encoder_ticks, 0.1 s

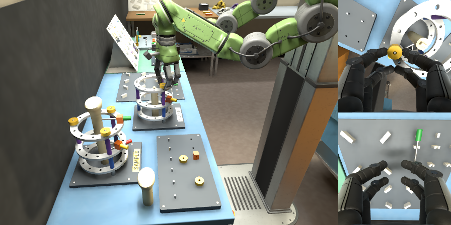R joints 19 -12 53 57 41 -120 -70, 469 -333 74, 0 0 -100, -3 100 0, 24, tips 18 -20 147, 18 20 147, -18 20 146, -18 -20 146. L joints -21 -6 50 72 66 -155 -156, 470 49 175, 0 -1 -100, 46 -89 1, 24, tips 19 20 146, 18 -20 146, -18 -7 142, -18 7 142. Torso joints 820. Base. Camera 524 857 564, -6 -84 -54, -100 8 0
2265,1911,2649,2693,2513,680,1252,24,18,-20,147,18,20,147,-18,20,146,-18,-20,146,1812,1975,2618,2868,2804,284,274,24,19,20,146,18,-20,146,-18,-7,142,-18,7,142,820,0,0,2048

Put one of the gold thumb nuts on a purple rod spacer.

2265,1912,2649,2693,2513,680,1252,24,18,-21,147,18,20,146,-18,20,146,-18,-21,146,1806,1966,2666,2809,2757,337,501,27,19,22,146,18,-22,146,-18,-9,142,-18,8,142,820,0,0,2048
